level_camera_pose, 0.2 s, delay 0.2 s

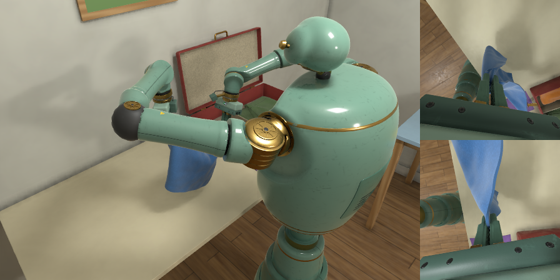R 31 730 1130, -21 95 -22, -71 1 71, 3. L -177 606 932, 0 100 -1, 4 1 100, 5. Base. Camera 1037, -2 57 82, 100 4 0
R508682533479595478429501571003 L456651483500600499504501600005 B500500500

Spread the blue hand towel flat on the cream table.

R511678534486598486430501572000 L455657481499600499479501598000
